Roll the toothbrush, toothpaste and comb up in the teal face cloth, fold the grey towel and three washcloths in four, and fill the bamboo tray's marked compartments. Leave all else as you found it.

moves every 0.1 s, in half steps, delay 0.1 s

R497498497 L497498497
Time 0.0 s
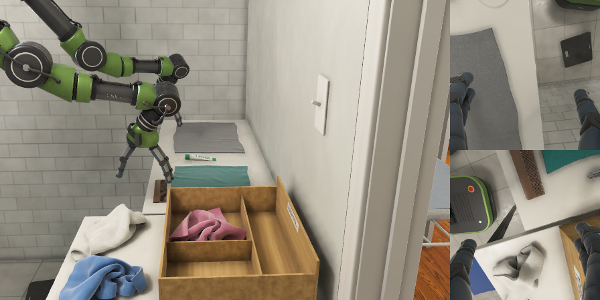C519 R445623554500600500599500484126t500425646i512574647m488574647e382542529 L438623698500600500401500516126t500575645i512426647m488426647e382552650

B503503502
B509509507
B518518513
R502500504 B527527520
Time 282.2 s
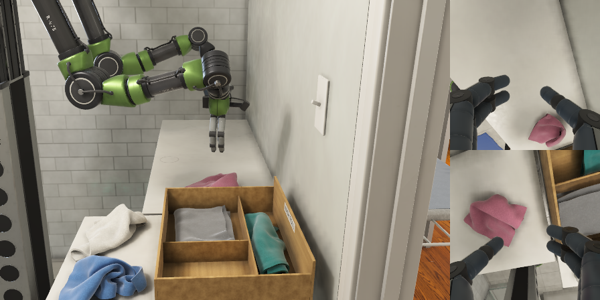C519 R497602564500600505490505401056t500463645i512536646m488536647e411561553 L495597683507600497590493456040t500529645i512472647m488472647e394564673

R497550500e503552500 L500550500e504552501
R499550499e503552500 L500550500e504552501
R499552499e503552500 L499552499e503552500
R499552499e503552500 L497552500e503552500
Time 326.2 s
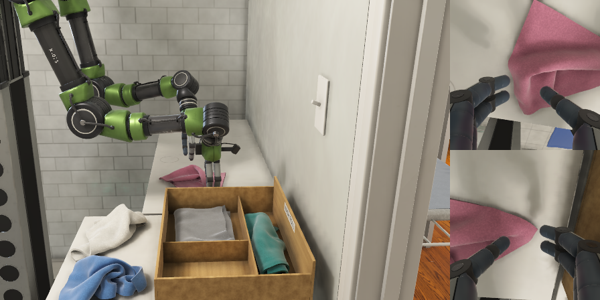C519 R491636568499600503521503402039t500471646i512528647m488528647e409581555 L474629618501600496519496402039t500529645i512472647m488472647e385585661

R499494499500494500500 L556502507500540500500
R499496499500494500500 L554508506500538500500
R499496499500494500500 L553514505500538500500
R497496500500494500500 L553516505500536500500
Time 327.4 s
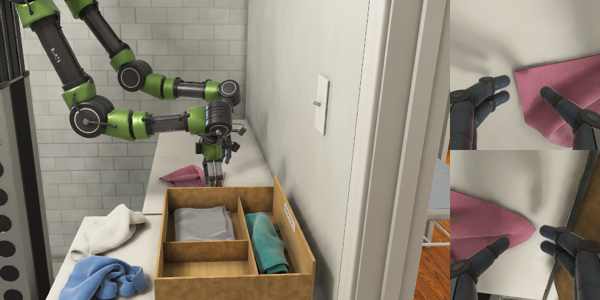C519 R491635568499600503530503405039t500471646i512528647m488528647e411581554 L499637620499600496461496408039t500529645i512472647m488472647e421570656

hold
hold
hold
hold
R497500500500508500500 L496498502501498499500
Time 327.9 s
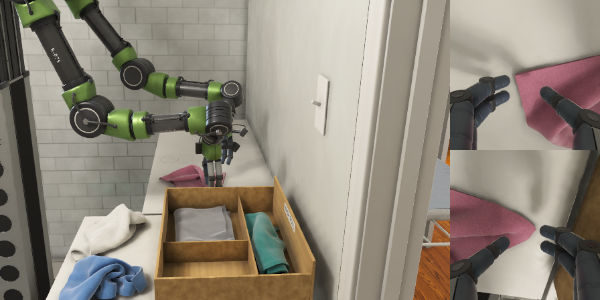C519 R491635568499600503531503405039t500471646i512528647m488528647e411580554 L499637620498600496460496409039t500529645i512472647m488472647e423568655

R497500500500518500500 L494500500501496499500
R497500500500528500500 L493500502501492499500
R497502500500532500500 L492502500500490500500
R497506500501538499500 L490504502500490500500
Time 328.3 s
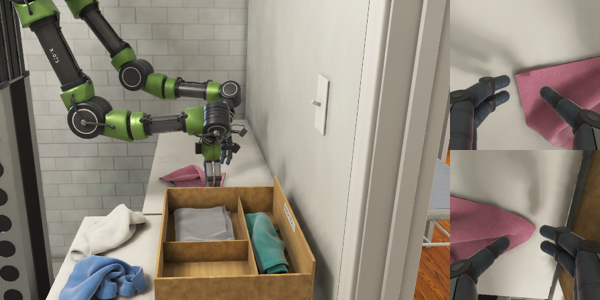C519 R491636568499600503520503402039t500471646i512528647m488528647e409581554 L499638620499600497462497407039t500529645i512472647m488472647e422569655

R496508499501540499500 L490506502500490500500
R496512499501542499500 L490510502500488500500
R496514499500542500500 L490512502500488500500
R494518500500540500500 L492514500500488500500
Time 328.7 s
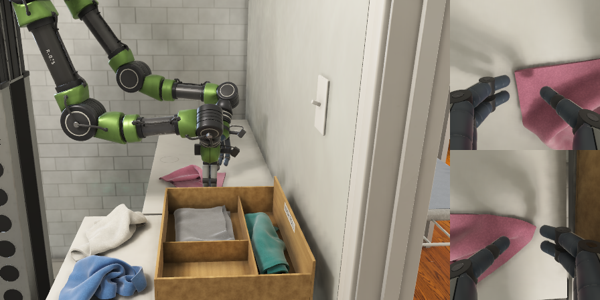C519 R491638567500600504497504400039t500471646i512528647m488528647e405583554 L498639620499600497469497405039t500529645i512472647m488472647e420571656

R494520500499538499500 L493514502499490499500
R494526500499534499500 L494518500499490499500
R496528502499528499500 L493520502501492499500
R496520502500518500500
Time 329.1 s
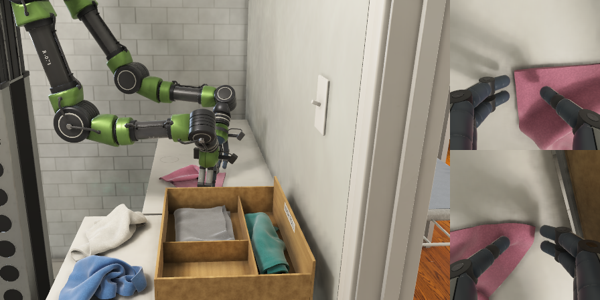C519 R490641567500600503475503403039t500471646i512528647m488528647e400584555 L497642620499600497475496403039t500529645i512472647m488472647e418572656

L496506502500498500500
hold
hold
hold
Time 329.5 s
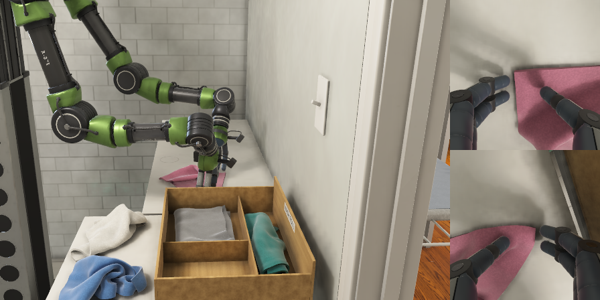C519 R490644567500600503470503405039t500471646i512528647m488528647e398584555 L496644620499600497476497403039t500529645i512472647m488472647e417573656

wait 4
R499500501
R499502501 L499502501
R499504501
R497504500 L499504501
R497504500 L497504500
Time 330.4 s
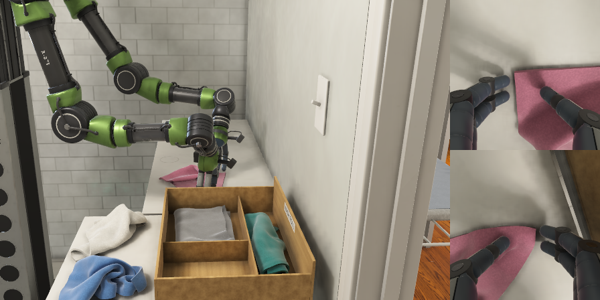C519 R490644567501600503470503405039t500471646i512528647m488528647e398584555 L497644621499600497476497403039t500529645i512472647m488472647e418572656

R497504500 L497504500
R499504501 L497504500
R500504500 L497504500
R500504500 L499504501
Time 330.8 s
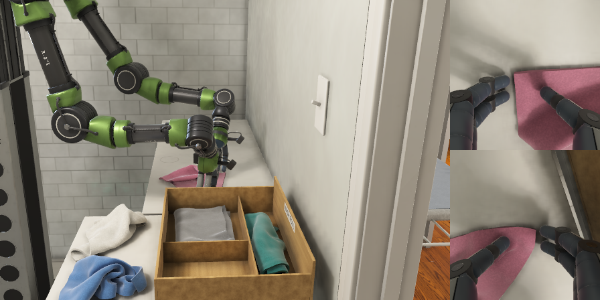C519 R490645567500600503470503405039t500471646i512528647m488528647e398585555 L496645621499600497476497403039t500529645i512472647m488472647e418572656

R497504500 L499504501
R497504500 L499504501
R497506500 L497506500
hold
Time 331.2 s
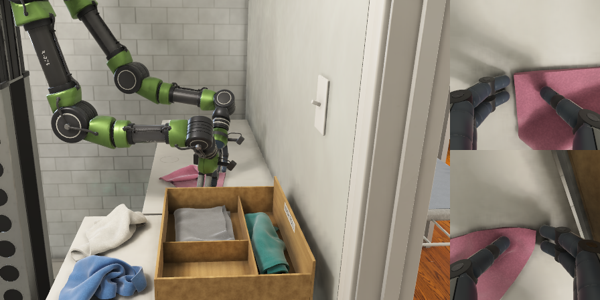C519 R490646567501600503470503405039t500471646i512527647m488528647e398584555 L497646621499600497476497403039t500529645i512472647m488472647e418572656

R499498501 L497498500
hold
hold
hold
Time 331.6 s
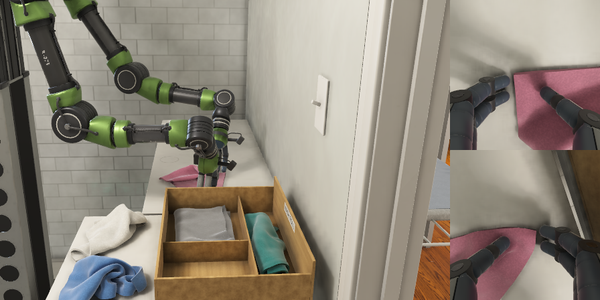C519 R490646567501600503470503405039t500472645i512527647m488527646e398584555 L497645620499600497476497403039t500529645i512472647m488472647e418572656

hold
hold
R497500500 L497500500
R497502500 L499502501
R497504500 L499504501
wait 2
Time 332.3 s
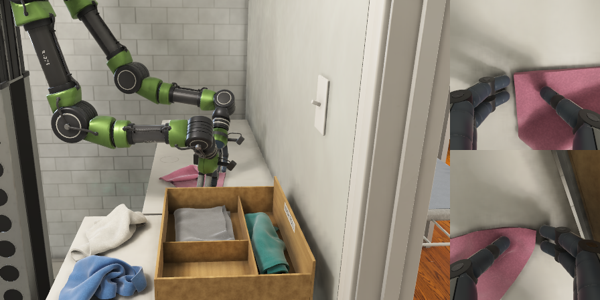C519 R490646567501600503470503405039t500471645i512527646m488527646e398584555 L497646621499600497476497403039t500529645i512472647m488473647e418572656

R499504501 L497504500
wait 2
Rt500505500i500495500m500495500 Lt500495500i500505500m500505500
R500504503 L497504497
R500504506t500505500 L496504496i500505500
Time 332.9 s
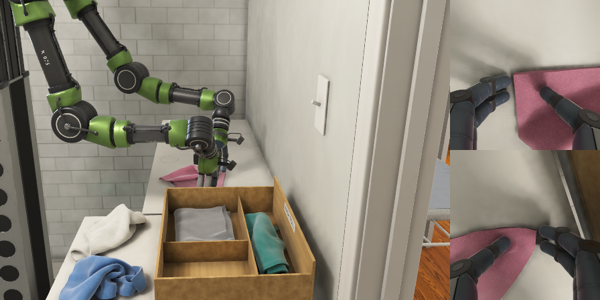C519 R490646567501600503470503405035t500473646i512526646m488526646e398584555 L497646620500600497476497403036t500527645i512474647m488474647e418572656

R500504508t500505500i500495500m500495500 L495504493t500495500i500505500m500505500
R500504508t500505500i500495500 L495504493t500495500i500505500m500505500
R500504508t500505500m500496500 L495504493i500505500m500505500
R499504507t500505500i500496500m500496500 L495504493t500496500i500505500m500505500
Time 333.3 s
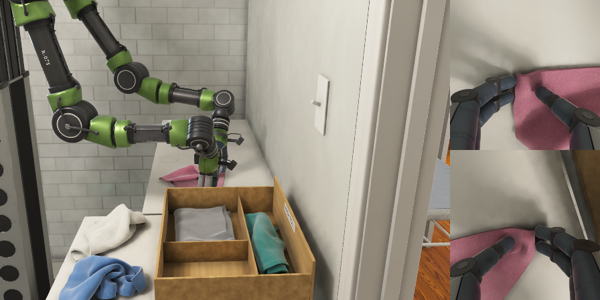C519 R491646569501600503470503405025t500479645i512520646m488521646e399584555 L496646619499600497476496403025t500521645i512480647m488479647e418572656

R499504507t500505500i500496500m500496500 L497504494t500496500i500505500m500505500
R499506507t500505500i500496500m500496500 L497504494t500496500i500505500m500505500
R499504507t500505500i500496500m500496500 L497504494t500496501i500505500m500505500
R499504507t500504500i500496500m500496500 L495504493i500505500m500505500
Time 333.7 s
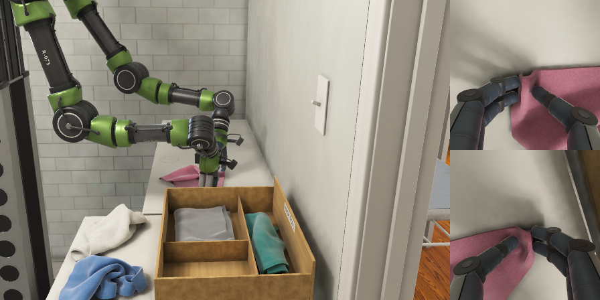C519 R491646570501600503470504405015t500484645i512516646m488516646e399584555 L496646618499600496476496403015t500517645i512486647m488485647e418572655

R499506507t500504500i500496500m500496500 Lt500496501i500505500m500505500
R499506507t500504500i500496500m500495500 L496506496t500496500i500505500m500505500
R499504507t500504500i500496500m500495500 L496506496t500496500i500505500m500505500
R500506506t500504500i500495500m500495500 L496506496t500495500i500506500m500505500
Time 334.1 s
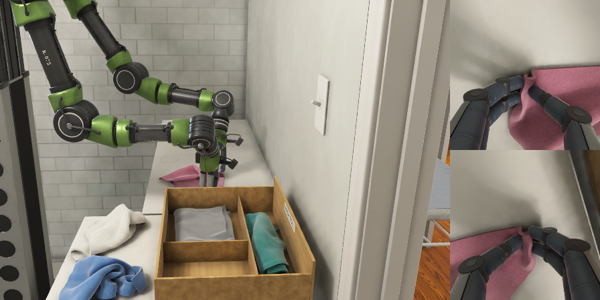C519 R491646571501600503470504405006t500489645i512512646m488512646e399584556 L496646617499600496476496403005t500512645i512491647m488490647e418572655

R499506504t500504500i500495500m500495500 L497504497t500501500i500506499m500506499
Rt500504501i500495500m500495500 Li500507499m500507499
Rt500499501i500494500m500494500 Lt500501500i500507499m500507499
R497506500500500500500t500499500i500493499m500493499 L497506500i500506499m500507499
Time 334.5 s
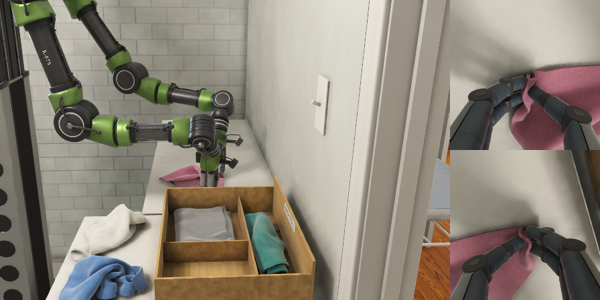C519 R492646572501600503470503405002t500491646i512510648m488510648e400584556 L496645616500600496476496403002t500513645i512494648m488493647e418572655

Ri500492499m500492499 Lt500495498i500506497m500505497
Ri500492499m500492499 Lt500483492i500515492m500514493
Rt500513494i500490495m500490495 Lt500472484i500523486m500523487
Rt500525487i500482490m500481490 Lt500469481i500526484m500526485
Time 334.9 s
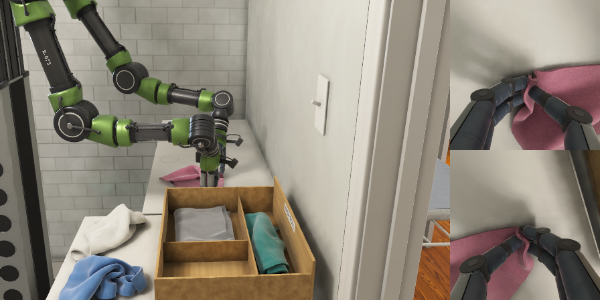C519 R492645571501600503470503405001t500487646i512506648m488506648e400584556 L495646616500600496476496403000t500512645i512496647m488495647e418572655

Rt500535479i500474484m500474484
Ri500475485 Li500525485m500524486
Rt500532480
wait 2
R493486502 L496486502501498499500
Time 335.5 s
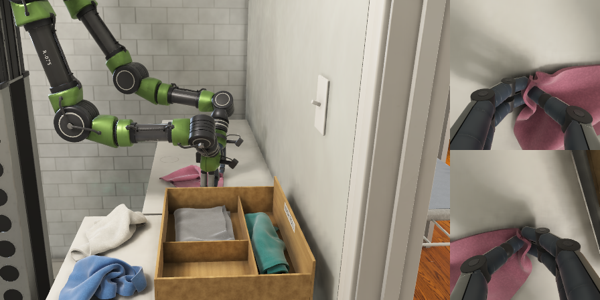C519 R492646572501600504470504405000t500490645i512504647m488505647e400584556 L496646616499600496476496403000t500511644i512497646m488497646e418572655

R490468502 L493466502
R492446503 L493444502500494500500
R492430503 L494428503500494500500
R496418504 L497420506501490501500
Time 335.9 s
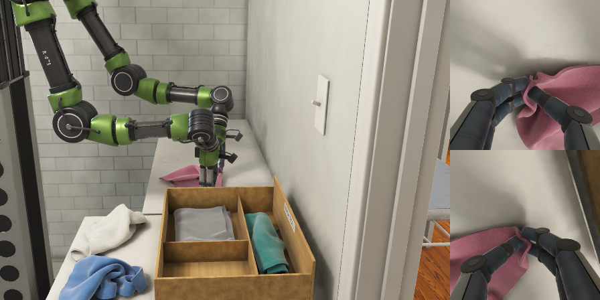C519 R491640572501600503470503405000t500490645i512504647m488505647e398585556 L495640616500600497478497402000t500511644i512497646m488497646e415574655

R499412507500502500500 L500412508501488501500
R505406510500504500500 L508406510500484500500
R506404511500506500500 L512402511500482500500
R509400514500506500500 L518400513500480500500
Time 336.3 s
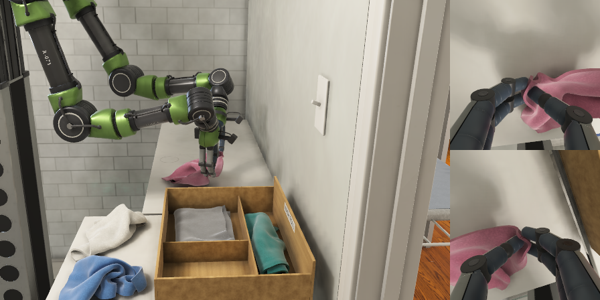C519 R491625573501600503468503405000t500490645i512504647m488505647e399584556 L496625617500600497486497401000t500511644i512497646m488497646e414575656

R509400514500506500500 L520398513500478500500
R512398514500506500500 L522400515500478500500
R513400515500506500500 L522402515500478500500
R516404515500506500500 L523406513500480500500
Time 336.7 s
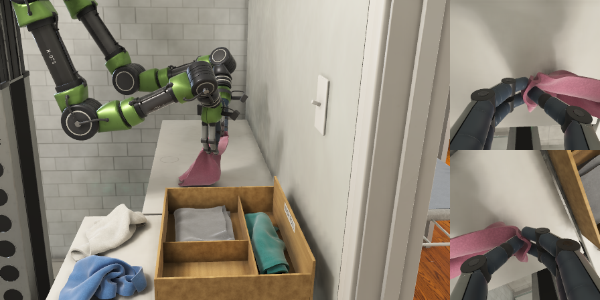C519 R493608575502600503465504406000t500490645i512504647m488505647e404583557 L499608620500600497498497400000t500511644i512497646m488497646e416573656

R518410516500506500500 L526410513500482500500
R519416515500506500500 L526418513500482500500
R518424513 L525422512500484500500
R516434512501504501500 L522432512500486500500
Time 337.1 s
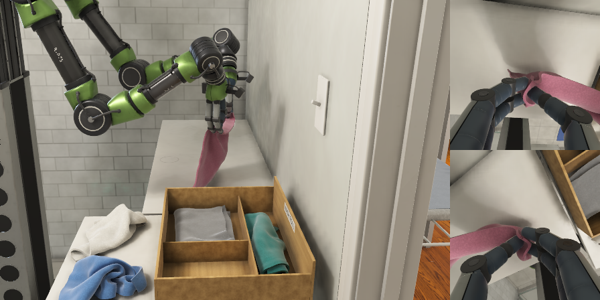C519 R497593578502600503462503408000t500490645i512504647m488505647e412580557 L504593622501600497509497400000t500511644i512497646m488497646e422570656

R513444509501504501500 L519444509500488500500
R509462508 L512462508
hold
L499492501500498500500
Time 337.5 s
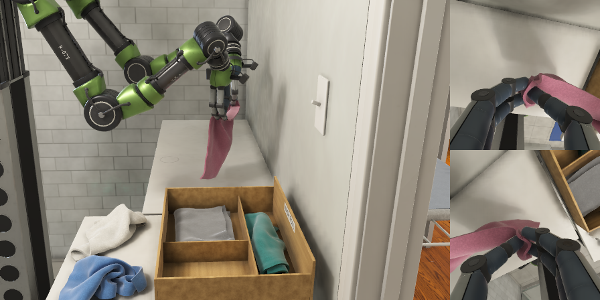C519 R499584579501600503460504408000t500490645i512504647m488505647e419577558 L507584623501600497516497401000t500511644i512497646m488497646e427566656

R497498500
hold
hold
hold
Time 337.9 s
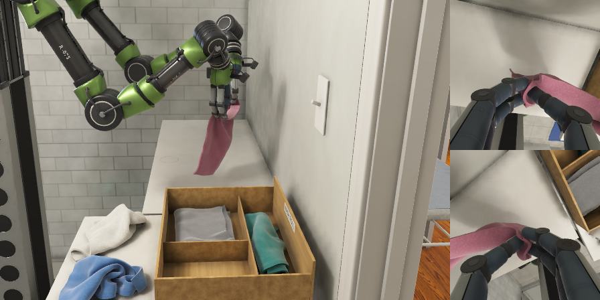C519 R499584579501600504460504408000t500490645i512504647m488505647e419577558 L507584623501600497516497401000t500511644i512498646m488497646e427566656

hold
hold
hold
hold
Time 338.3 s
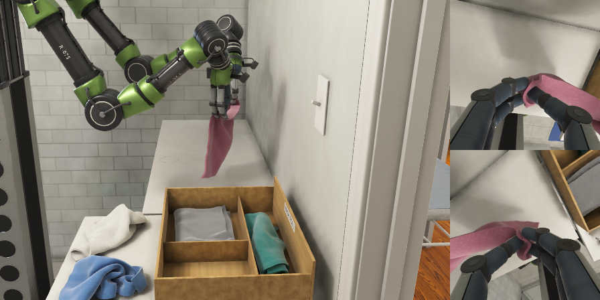C519 R499584579501600504460504408000t500490645i512504647m488505647e419577558 L507584623501600497516497401000t500511644i512498646m488497646e427566656

hold
hold
hold
hold
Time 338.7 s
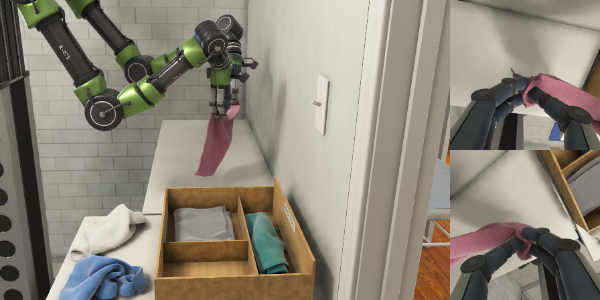C519 R499584579501600504460504408000t500490645i512504647m488505647e419577558 L507584623501600497516497401000t500511644i512498646m488497646e427566656

hold
hold
hold
hold
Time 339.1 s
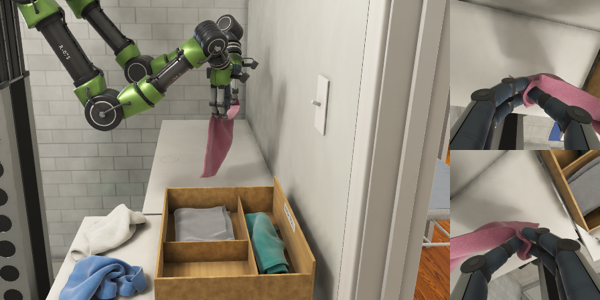C519 R499584579501600504460504408000t500490645i512504647m488505647e419577558 L507584623501600497516497401000t500511644i512497646m488497646e427566656

hold
hold
hold
hold
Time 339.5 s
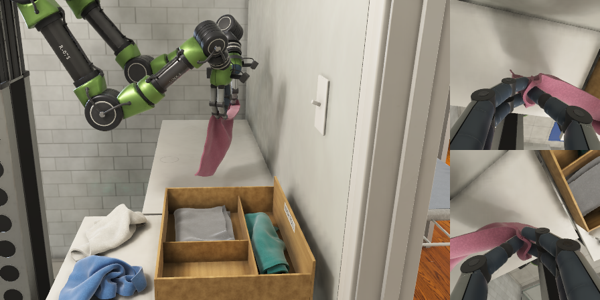C519 R499584579501600504460504408000t500490645i512504647m488505647e419577558 L507584623501600497516497401000t500511644i512498646m488497646e427566656

hold
hold
hold
hold
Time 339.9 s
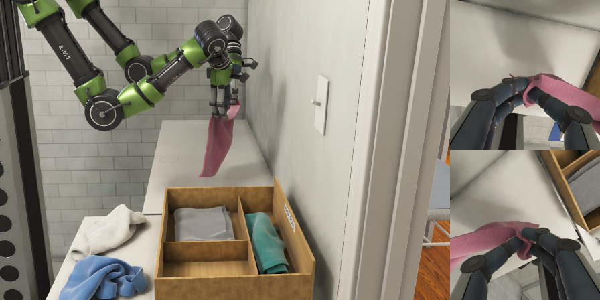C519 R499584579501600504460504408000t500490645i512504647m488505647e419577558 L507584623501600497516497401000t500511644i512498646m488497646e427566656

hold
hold
hold
hold
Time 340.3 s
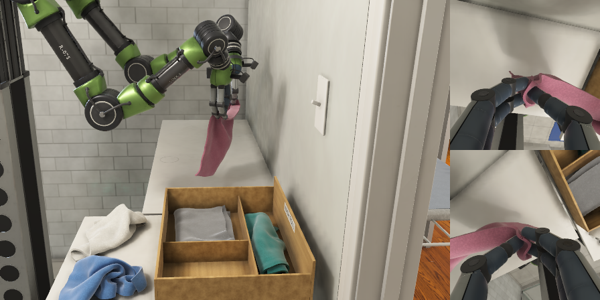C519 R499584579501600504460504408000t500490645i512504647m488505647e419577558 L507584623501600497516497401000t500511644i512497646m488497646e427566656

hold
hold
hold
hold
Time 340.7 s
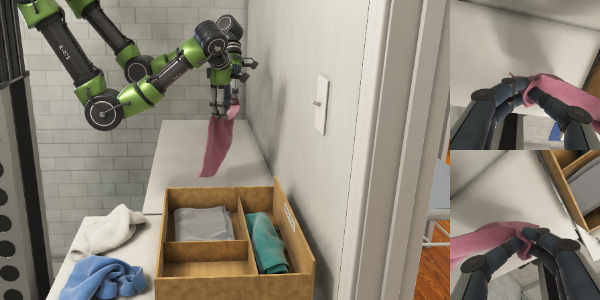C519 R499584579501600504460504408000t500490645i512504647m488505647e419577558 L507584623501600497516497401000t500511644i512498646m488497646e427566656

hold
hold
hold
hold
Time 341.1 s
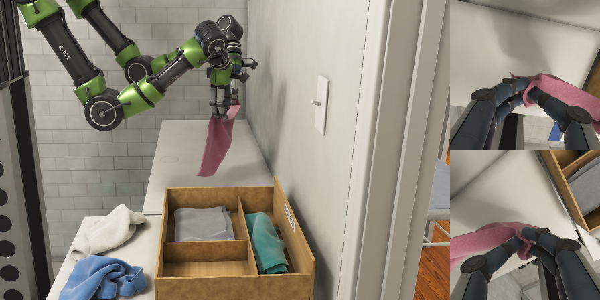C519 R499584579501600504460504408000t500490645i512504647m488505647e419577558 L507584623501600497516497401000t500511644i512498646m488497646e427566656

hold
R496498502 L496498502
R485498502 L480500504
R471500506 L464500507
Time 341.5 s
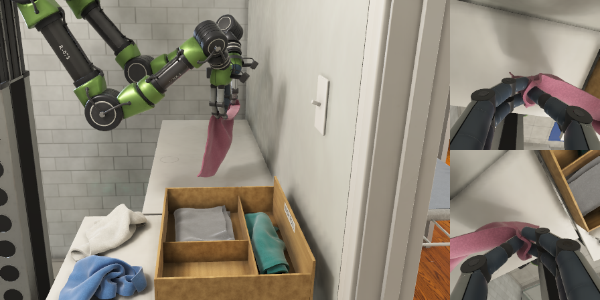C519 R499584579501600504460504408000t500490645i512504647m488505647e419577558 L507584623501600497516497401000t500511644i512498646m488497646e427566656

R458502508 L448502510
R449502508499498499500 L438504511
R444506508 L433506512
R442510507 L431510510499500501500
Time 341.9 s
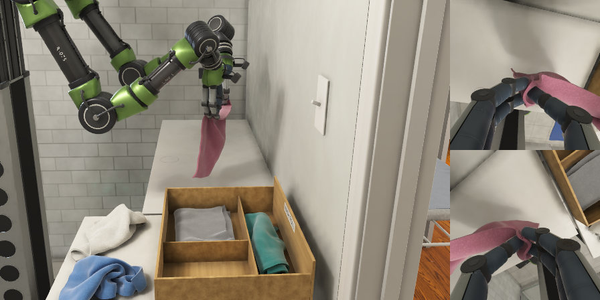C519 R492585580502600503460504408000t500490645i512504647m488505647e415579558 L499584625501600497516497401000t500511644i512498646m488497646e422570657

R439516507500496500500 L430516509
R437520507 L428520508
R431526508501494501500 L425528508500502500500
R430536506499494501500 L424536507500504500500
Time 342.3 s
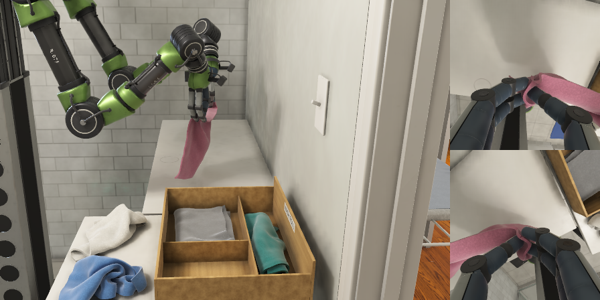C519 R482587581502600503462504408000t500490645i512504647m488505647e406582558 L487587626501600496516496401000t500511644i512498646m488497646e412576659

R435550503499494501500 L432550506500506500500
R452562502500492500500 L451562504501508501500
R487570499501492501500 L489570501500512503500
R525570496501490501500 L527572494500514503500
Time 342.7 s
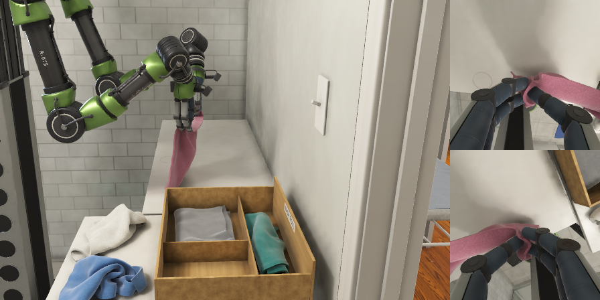C519 R472596582502600503466503406000t500490645i512504647m488505647e393586558 L477596627501600497512497401000t500511644i512497646m488497646e400581660

R555564493500492500500 L556564492499512501500
R570554491500492500500 L570554491500512500500
R575544492 L575544492499510499500
R575538492500496500500 L576538493500508497500
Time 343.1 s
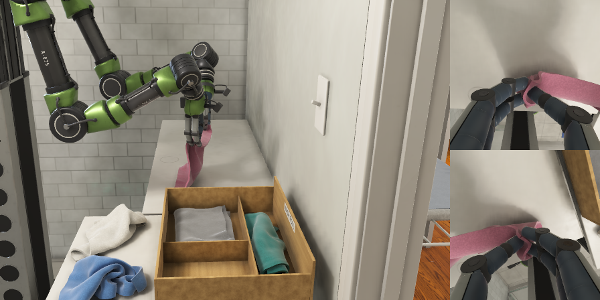C519 R482607581500600503471503404000t500490645i512504647m488505647e395585558 L486607626499600497505497400000t500511644i512497646m488497646e404580660

R573536494500496497500 L573536494500508497500
R572534492500496497500 L570534494500508497500
R566534493500496497500 L566534493500508500500
R563532493 L562532494500508500500
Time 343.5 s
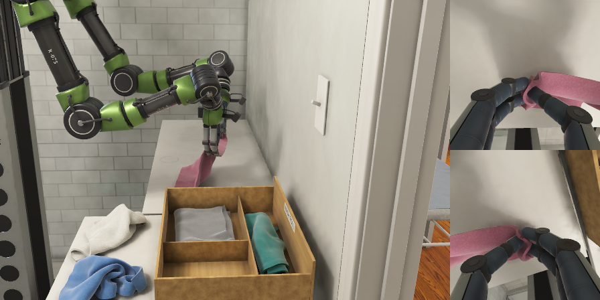C519 R495614580501600503473503404000t500490645i512504647m488505647e405583558 L499614624499600496500496400000t500511644i512497646m488497646e414575659

R558530493500496500500 L556530494500508500500
R554528495 L551528495500506497500
R545524495501496499500 L545524495500506497500
R538520497 L538520497
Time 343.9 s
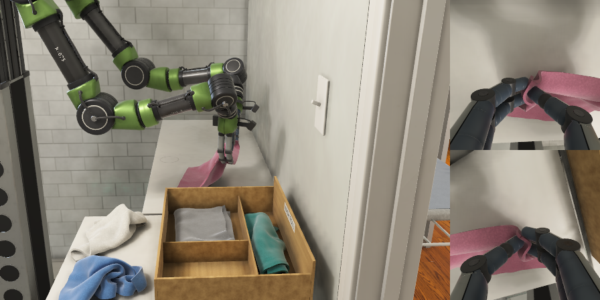C519 R505620578500600503475503403000t500490645i512504647m488505647e414579557 L509620623499600497496497400000t500511644i512497646m488497646e424568657

R524512497500498497500 L525512499499504499500
hold
hold
R499498501
